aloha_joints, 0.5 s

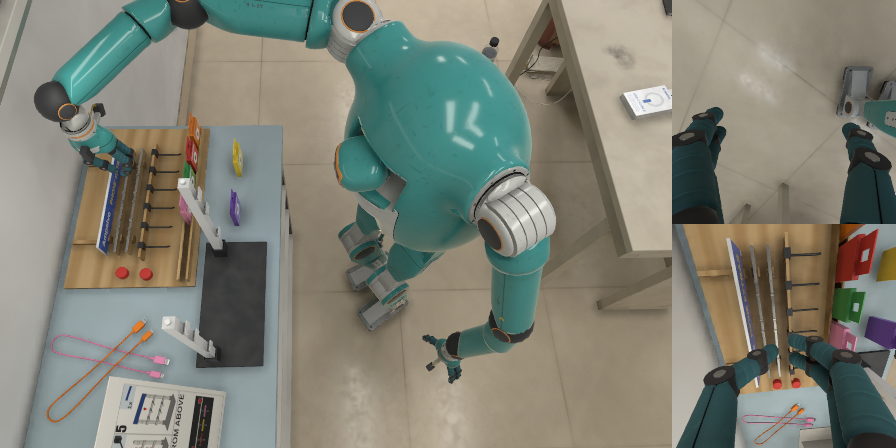R joints 96 60 -94 59 111 -82 -134, 572 -356 955, -6 4 -100, -86 51 8, 10, tips 0 -15 146, 12 13 146, -12 13 147. L joints 4 30 -69 41 -154 12 -41, 31 364 352, 0 0 -100, 2 -100 0, 126, tips 0 75 145, 12 -74 147, -12 -74 147. Torso joints 480. Base. Camera 459 358 1916, -23 -33 -92, -85 52 3
[0.067, 0.527, -1.206, 0.708, -2.689, 0.202, -0.716, 1.00, 0.000, 0.075, 0.145, 0.012, -0.074, 0.147, -0.012, -0.074, 0.147, 1.680, 1.055, -1.641, 1.032, 1.939, -1.433, -2.337, 0.08, 0.000, -0.015, 0.146, 0.012, 0.013, 0.146, -0.012, 0.013, 0.147, 0.480, 0.000, 0.000, 0.000]

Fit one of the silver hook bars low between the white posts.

[0.067, 0.528, -1.205, 0.712, -2.689, 0.205, -0.716, 1.00, 0.000, 0.075, 0.145, 0.012, -0.074, 0.147, -0.012, -0.074, 0.147, 1.678, 1.051, -1.640, 1.023, 1.940, -1.434, -2.342, 0.08, 0.000, -0.014, 0.146, 0.012, 0.013, 0.147, -0.012, 0.013, 0.147, 0.480, 0.009, -0.009, 0.007]
